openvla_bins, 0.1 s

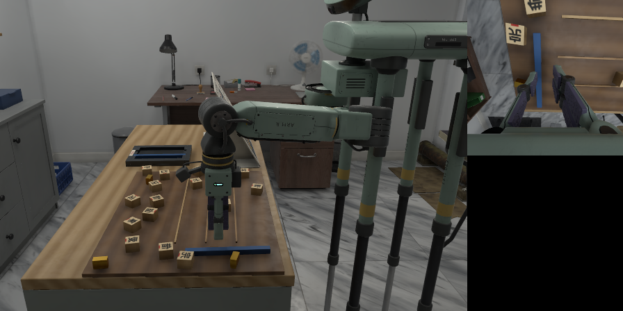R -33 154 845, -1 93 36, -5 -36 93, 28. Base. Camera 508, 0 -94 -35

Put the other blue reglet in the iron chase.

129 131 127 128 128 128 60 128 128 128
